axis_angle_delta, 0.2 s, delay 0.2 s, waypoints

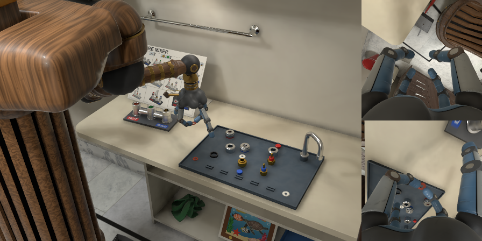R 657 -179 94, 0 0 -100, 88 -48 0, 14, tips 0 -17 162, 125 0 173, 0 17 163, -121 0 174. L 436 300 276, 0 0 -100, -26 -96 0, 60, tips 0 40 179, 39 0 179, 0 -40 179, -40 0 179. Base. Camera -692 -786 1067, 75 37 -54, 40 -91 -6

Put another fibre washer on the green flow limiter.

right position: 3.6 9.6 0.1; rotation: 0.00 -0.03 1.00 9.4; gripper: 0.0; thumb: 0.0 0.2 -0.2; index: 0.0 0.0 0.0; middle: 0.0 -0.4 -0.3; ring: 0.0 0.0 0.0
left position: 0.0 0.0 0.0; rotation: -0.28 -0.56 0.78 0.3; gripper: 6.0; index: 0.0 0.0 0.0; middle: 0.0 0.0 0.0; ring: 0.0 0.0 0.0
base: 0.0 0.0 0.0
